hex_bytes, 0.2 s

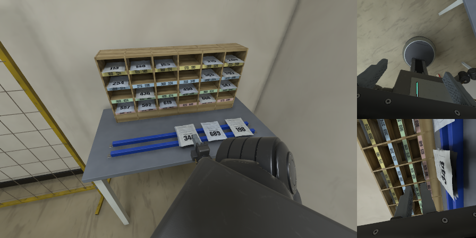R 80 519 492, -22 0 98, 0 100 1, 17. L -274 112 -47, 0 100 0, 55 0 83, 110. Base. Head -57 39. Camera 1401, 0 63 78, 100 0 0

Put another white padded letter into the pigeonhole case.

7EF99A7FF7FE7E2802D91800800800800800800000800800800800800
